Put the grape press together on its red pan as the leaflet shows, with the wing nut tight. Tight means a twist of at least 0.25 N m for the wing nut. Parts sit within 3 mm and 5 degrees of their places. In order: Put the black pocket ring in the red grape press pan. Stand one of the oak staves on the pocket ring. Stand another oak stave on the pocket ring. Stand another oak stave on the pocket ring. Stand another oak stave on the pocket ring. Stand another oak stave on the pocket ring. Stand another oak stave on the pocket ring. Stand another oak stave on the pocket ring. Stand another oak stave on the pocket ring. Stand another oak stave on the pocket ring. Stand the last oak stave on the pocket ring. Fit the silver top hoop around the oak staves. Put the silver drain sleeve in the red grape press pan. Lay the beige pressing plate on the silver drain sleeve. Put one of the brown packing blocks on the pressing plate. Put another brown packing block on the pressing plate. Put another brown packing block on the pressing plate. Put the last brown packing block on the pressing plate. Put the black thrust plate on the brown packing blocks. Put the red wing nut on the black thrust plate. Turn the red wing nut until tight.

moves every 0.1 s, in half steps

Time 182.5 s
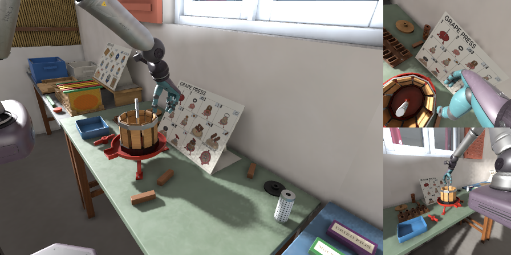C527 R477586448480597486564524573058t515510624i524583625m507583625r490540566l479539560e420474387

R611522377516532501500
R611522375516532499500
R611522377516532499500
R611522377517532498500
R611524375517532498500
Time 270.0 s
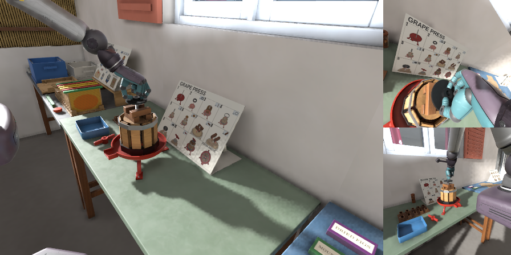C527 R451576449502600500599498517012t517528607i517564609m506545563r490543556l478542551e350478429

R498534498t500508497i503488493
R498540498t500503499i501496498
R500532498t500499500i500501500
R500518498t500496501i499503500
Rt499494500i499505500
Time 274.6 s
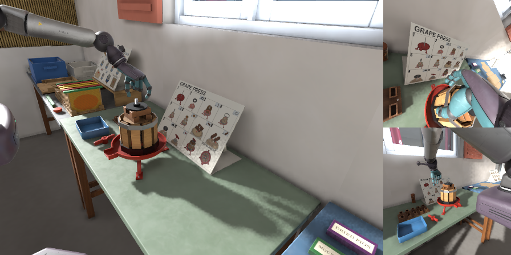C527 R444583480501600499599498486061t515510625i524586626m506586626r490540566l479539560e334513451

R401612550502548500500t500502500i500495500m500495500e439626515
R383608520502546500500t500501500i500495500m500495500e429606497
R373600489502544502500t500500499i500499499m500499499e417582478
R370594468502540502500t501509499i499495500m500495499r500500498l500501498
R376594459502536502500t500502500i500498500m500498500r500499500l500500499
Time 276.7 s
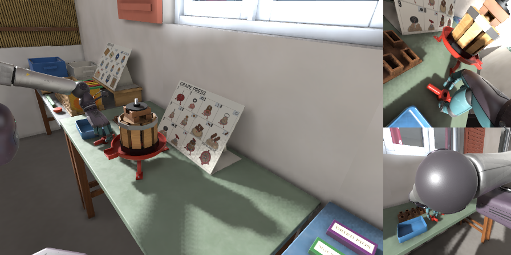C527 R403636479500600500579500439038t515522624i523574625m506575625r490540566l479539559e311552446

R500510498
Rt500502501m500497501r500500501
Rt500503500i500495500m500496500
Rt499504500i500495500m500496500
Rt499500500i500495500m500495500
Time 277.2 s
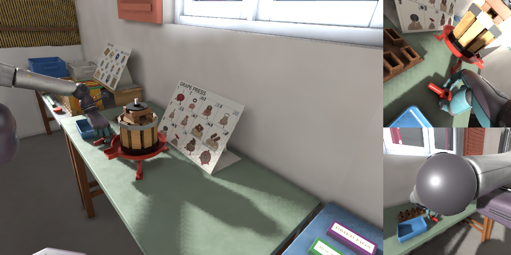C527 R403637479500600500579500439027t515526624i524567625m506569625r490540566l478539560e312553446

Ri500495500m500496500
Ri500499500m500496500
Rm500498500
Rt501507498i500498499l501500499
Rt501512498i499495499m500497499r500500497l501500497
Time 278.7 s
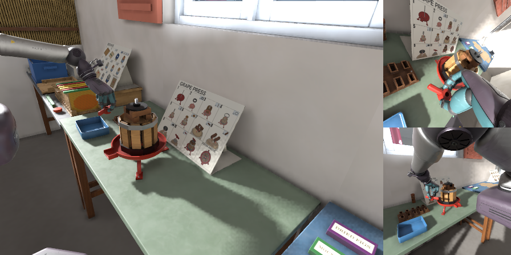C527 R412596479499600500595501469021t515527624i524563625m506565625r491541557l479540552e309527443

R585416496500412498500
R583434494500410498500t502515496r499501499l500501499
R580444489500410498500
R578448480500408498500
R573448473500408500500r500502499l500501500
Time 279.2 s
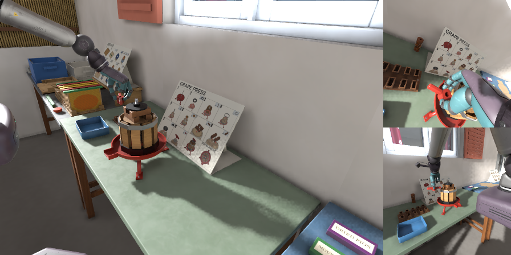C527 R428584477499600499595502531021t515527625i524563625m506565625r490542556l478541551e328493437

R566446467502410498500e712326374
R559444464502414498500e696366362
R552444460505418497500e665406364
R547444455503422497500
R544446450502422498500
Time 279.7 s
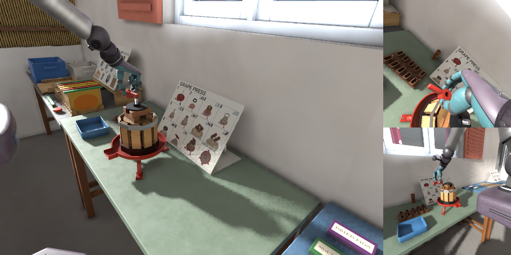C527 R439574469500600499563501578021t515527625i524563625m506565625r490543556l478542551e366466412

R541446441502418498500
R541446433502412500500
R540444427502410500500
R538448426502412500500
R535460434502422500500
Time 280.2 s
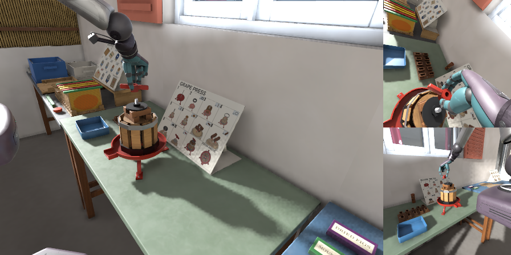C527 R447563456501600500508500600021t515527625i524563625m506565625r490543556l478542551e379463400

R526482446502436502500
R518514463500458502500
R509534477500476502500e536520522
hold
hold
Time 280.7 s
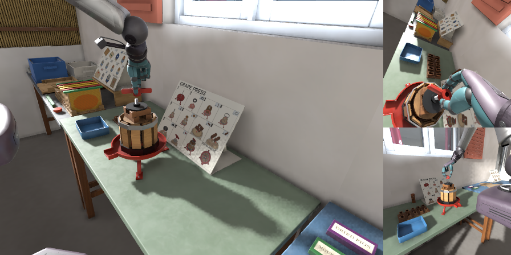C527 R451566450500600500483500599021t515527625i524563625m506565625r490543556l478542551e388467402

R498504498
hold
hold
R497506497498500502500
R495512495
R495512495
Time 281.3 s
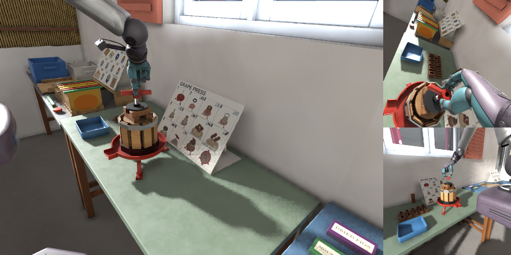C527 R450568450500600499483501599021t515527625i524563625m506565625r490543556l478542551e389467403

hold
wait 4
R500500500
hold
R500502500
R498504500
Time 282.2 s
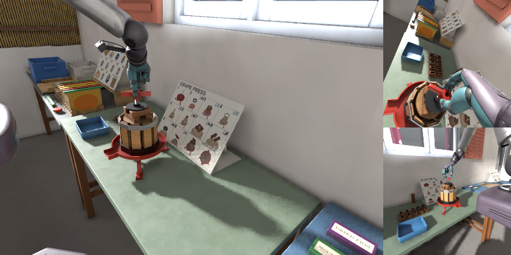C527 R450569450500600499483501599021t515527625i524563625m506565625r490543556l478542551e389467404

R498506498
R498508498
R500508498
R500510500
R498510500
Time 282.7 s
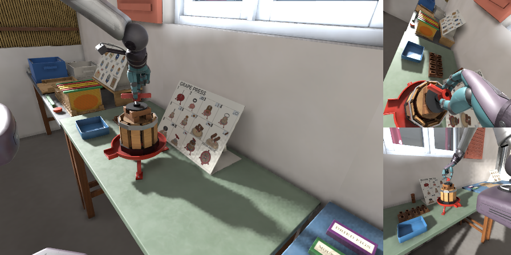C527 R450571450500600499483501599021t515527625i524563625m506565625r490543556l478542551e390468404

R498508500
hold
hold
R500500498500516500500t500515496
R500500498500532500500
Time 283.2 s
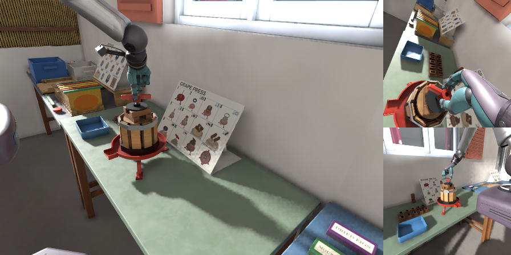C527 R450572450499600499487501599021t515527624i524563625m506564625r490543556l478542551e390468404

R500500498500546500500
R500502500500550500500
R500500500500552500500
R500500500500554498500
R500500498500554498500t503515496
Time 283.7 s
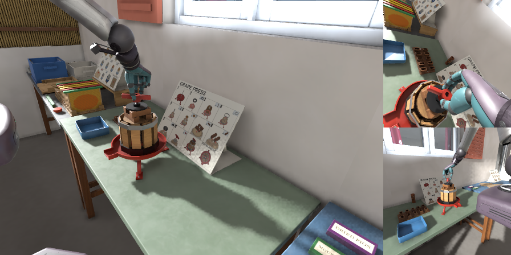C527 R450572450499600499522501598021t513527624i524562625m506565625r490543556l478542551e384465402

R500502498500554498500
R500500498500552500500
R500502498500552500500
R500500498500552500500e466494507
R500500498500550500500
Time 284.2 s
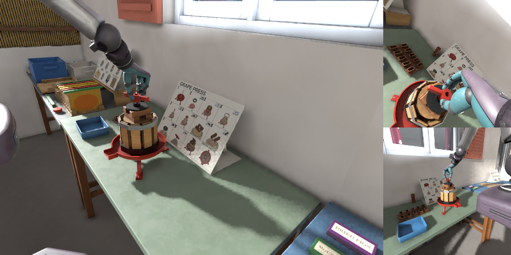C527 R450572450499600500556501583021t514528624i524563625m506565625r490543556l478542551e377463400

R500500498500536500500
hold
hold
Rt504515496
hold
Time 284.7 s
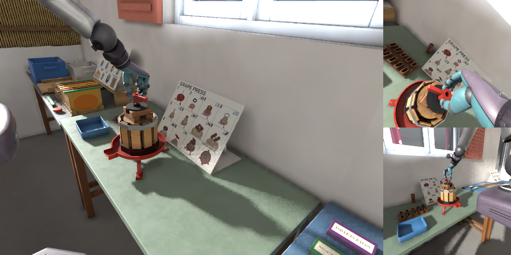C527 R450572450499600500565501576021t514528624i524563625m506565625r490543556l478542551e374462401

hold
R500502498t501507498i499496499m500496499
Rt499500500i500499500m500500501
Rt499498500i500502500m500502500
Rt500496500i500504500m500504500
Rt500490500i500512500m500511500r500499502l500499501
R500500500t500490500i500514500m500511500r500496503l501498505
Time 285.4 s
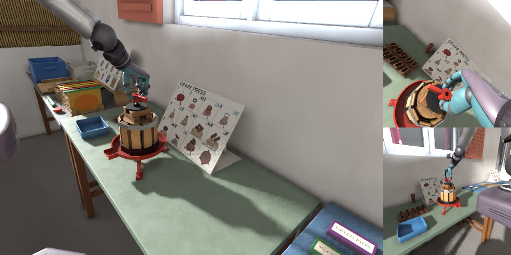C527 R450572450499600500565501576031t514523624i524568626m506570625r490543556l478542551e374462401

Rt501494500i500509500m500507500r500499505l500499503
Rr500499503l501498506
Ri500499500r500501505
hold
R498490498t500501500r500501503l500500502
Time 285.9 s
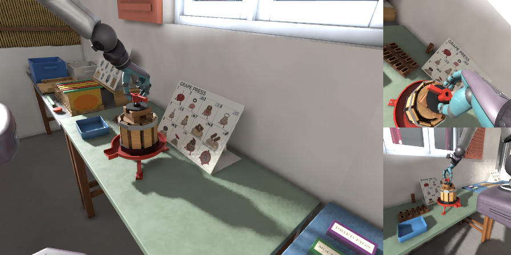C527 R450572450499600500565501576045t515517624i524576626m506577625r490541563l479539558e374462402

R498470498r500500502
R498454498
R500448500
R500456500r500499501
hold
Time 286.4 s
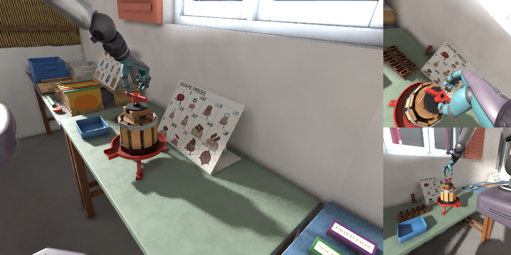C527 R450564450499600500565501576044t515517624i524576626m506577625r490541565l478539559e370461398

hold
hold
hold
Ri500501500
Rt515506500i500510500m500504501r500500502
Rt541528493i502534495m500520503r499500517l501498505
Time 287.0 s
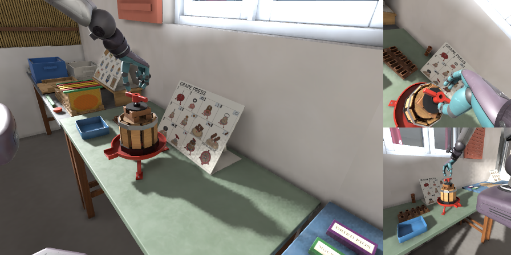C527 R450563450499600500565501576045t518518625i524578626m506578626r490540566l478539559e369461398

Rt552549477i502551484m500545498r496527548l497507529
Rt537565461i502550476m499560485r491578546l487542544
Rt505562455m498549480r493598517l477576525
Rt486542470i500514489r496576488l483572500
Rt490517487i500507493m499511491l493537490
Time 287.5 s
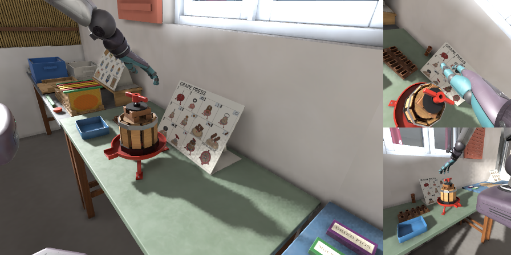C527 R450563450499600500565501576030t564597579i526638602m505645610r482632609l459605599e369461398

Rt496501501i497494506m500499500r500510492l500511492
Rt498486510i491464523m499458517r501483511l501495504
Rt488472513i491430528m500411502r504429514l507462511
Rt476460507i495422516m502406466r507403481l516429492
Rt468457495i499439501m503440454r506423454l516434468
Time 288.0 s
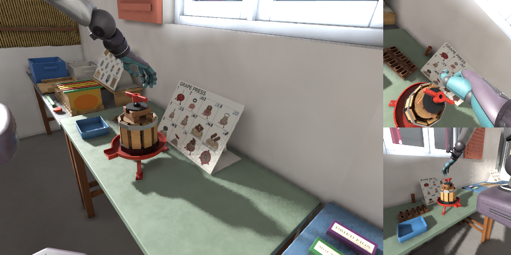C527 R450563450499600500565501576000t547576589i517578629m504562612r486572616l459573603e369461398

Rt475471493i500470496r504468451l519465460
Rt486483494r501495476l508494474
Rt493493499m500499494r500500492
R500500500t497499498m500500495r500500497l501500495
R502504509505486495500t498499499l500500497
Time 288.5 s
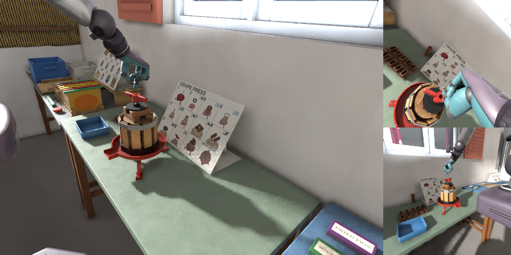C527 R450563450499600500565501576000t523545582i517548625m506543576r490540567l478539562e369461398

R506508520510472492500
R509510526513460488500
R512512531517454489500
R512514531519452490500
R512520531518454492500i500501500e556522524
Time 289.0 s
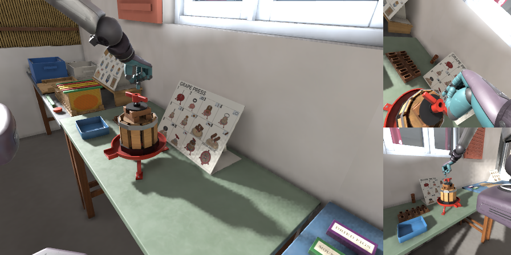C527 R452565456504600508544491589000t522544581i517547624m506543575r490540566l478539559e377462398

R509534523516464493500e553524530
R512546513511474496500
R530540484
R553524454i500502501
R548508420
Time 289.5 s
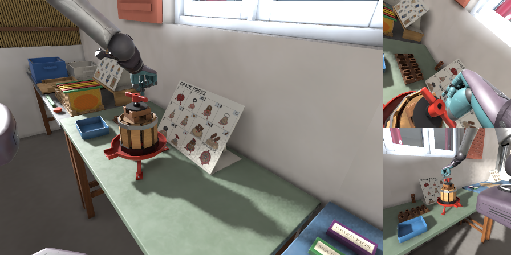C527 R457572457505599516527483595000t522544581i518546624m506543575r490540566l478539559e388467403

R522502400
R476502403
R437500421
R410500460i500498499
R399500503
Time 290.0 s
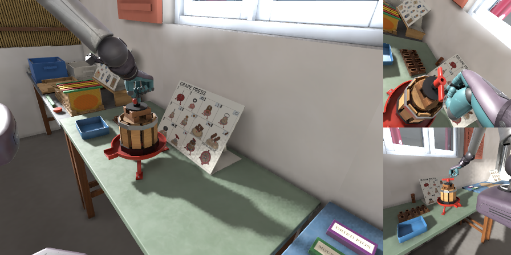C527 R453572440505598517528483595000t522544581i517549625m506543575r490540566l478539559e386464396

R414502549i500498499
R441502581
R489502596
R533500593i499502501e523520552
R572500565e543528558
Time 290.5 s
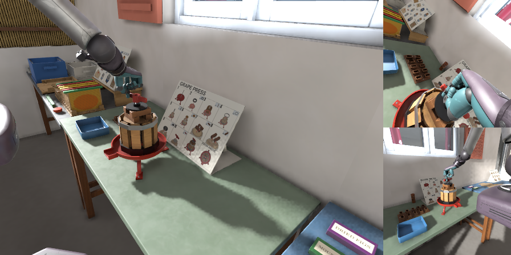C527 R444573454504599516527483595000t521543581i518544623m506543575r490540566l478539559e381463397

R594500529e553532550
R595500478i499503501e551526528
R580500435i499504501
R538500408i499504501
R498500397i499503501
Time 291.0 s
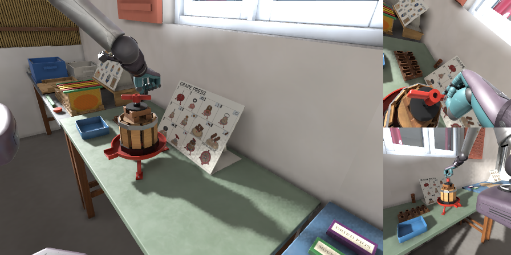C527 R460573451504599516527483595000t522544581i517548624m506543575r490540566l478539559e390467402

R449500413i499504501
R419500441
R402500489i499500500
R405500533
R433502571i500501500
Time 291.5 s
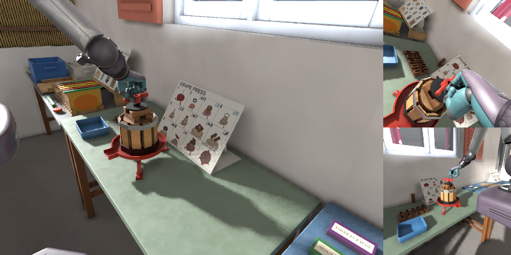C527 R446573442505598517528483595000t522544581i517550625m506543575r490540566l478539559e382462394

R467502593i500499500
R518502594
R558502580i499502501e537526557
R587500541i499501500
R598500499
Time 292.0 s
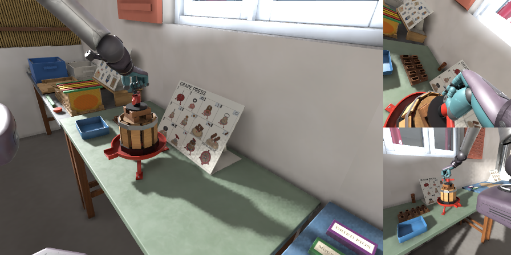C527 R449573458504599516527483595000t522544581i517548625m506543575r490540566l478539559e385465401

R585500449
R559498415i499503501
R511498400
R468500403i499503501
R427500433
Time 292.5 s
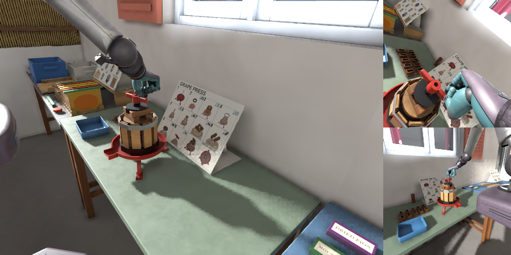C527 R459573444505599516527483595000t522544581i517550625m506543575r490540566l478539559e390466399

R404500469
R402500518i500498499
R418502558i500497499
R457502587
R499502598i500498499e506512540
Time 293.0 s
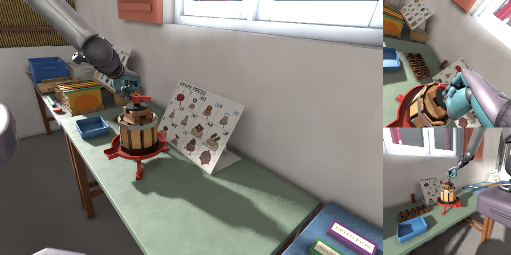C527 R442573447505599516528483595000t522544581i517548624m506543575r490540566l478539559e380462394

R547502586i500498499e529524555
R579502558e545530557
R596500513
R593500467
R567500427
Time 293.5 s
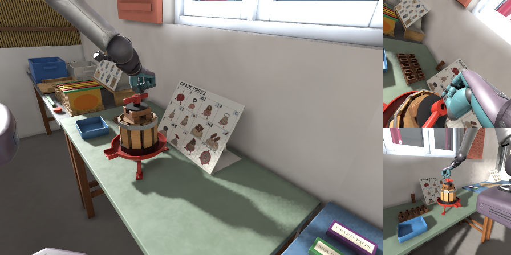C527 R456574457504599516527483595000t522544581i518545623m506543575r490540566l478539559e389467403

R531500402
R482500402i500501501
R440500417i500501501
R411500456
R398500498
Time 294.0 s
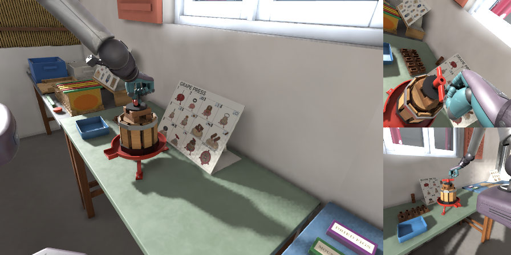C527 R453574441505599517528483595000t522544581i517549625m506543575r490540566l478539559e387464396

R412500546
R440500579
R486502595i499501500
R529502594e522520550
R570500566e541528556
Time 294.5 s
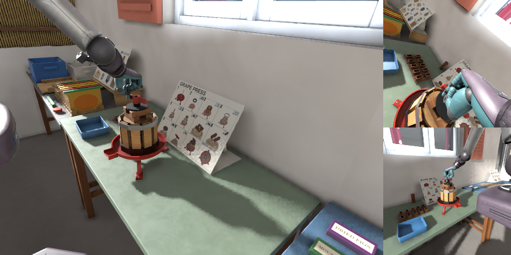C527 R444574454504599516527483595000t521544581i518545623m506543575r490540566l478539559e382463397

R593500533i499503501
R596500482
R581500440i499503501
R542500409i499504501
R502500396
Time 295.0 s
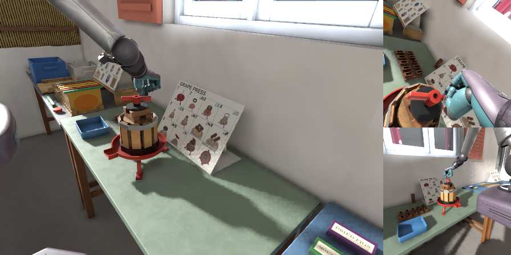C527 R460574452504599516527483595000t522544581i517548625m506543575r490540566l478539559e391468402

R454500412
R419500439i499503501
R403500485i499503501
R404500528i499502501
R430502569i500499500
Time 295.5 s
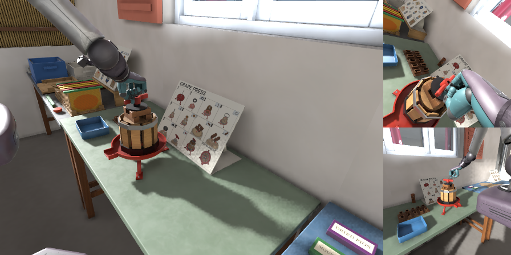C527 R447574442505598517528483595000t522544581i517551626m506543575r490540566l478539559e383462394

R466502593
R514502595i500499500e513516544
R556500582e533526554
R585500543i499501500e548530551
R597500507
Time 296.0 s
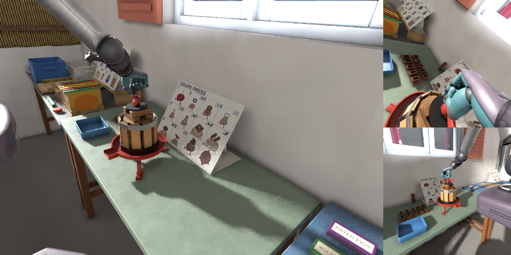C527 R449575458504599516527483595000t522544581i517547624m506543575r490540566l478539559e386465401

R574500487i500501500
R544500487i499500500
Ri499501500
R503498497500500498500i500499500
Ri499500500
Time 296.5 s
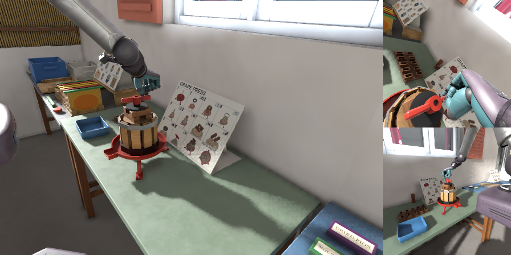C527 R458575457504599516527483595000t522544581i517548625m506543575r490540566l478539559e391468404

Ri500499500
R501500496i499500500
R505500495i500501500
R508500491
R509498488
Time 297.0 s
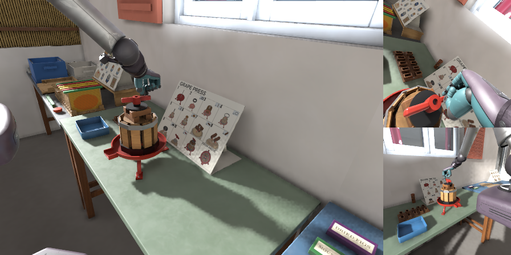C527 R459575456505599516527483595000t522544581i517547624m506543575r490540566l478539559e391468404

R509498486i499502501
R508498483
R507500485
R505500485
R505500485
